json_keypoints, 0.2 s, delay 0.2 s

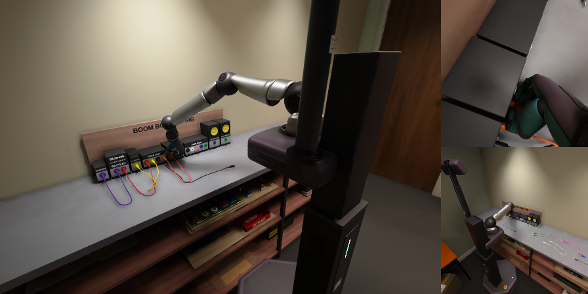R 700 227 30, 32 43 -84, -5 -88 -47, 11, tips 17 28 107, 17 65 108, 7 43 71, -10 41 61, -22 40 55. Base. Camera -315 594 515, 76 -53 -38, -58 -81 -3
{"arm": {"points": [661.5, 175.2, 131.7, 700.6, 240.6, 37.7, 699.0, 212.9, 23.1], "thumb": [16.9, 27.7, 106.6], "index": [17.4, 65.0, 107.9], "middle": [6.8, 43.0, 71.0], "ring": [-9.7, 40.8, 60.8], "little": [-21.6, 39.8, 55.1]}, "base": [0.0, 0.0, 0.000]}

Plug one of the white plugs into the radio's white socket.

{"arm": {"points": [659.0, 171.1, 140.3, 698.0, 236.0, 46.0, 696.5, 209.5, 31.9], "thumb": [17.8, 29.4, 106.5], "index": [17.4, 65.7, 107.6], "middle": [5.8, 43.9, 73.7], "ring": [-9.7, 40.5, 63.9], "little": [-21.4, 39.7, 57.7]}}
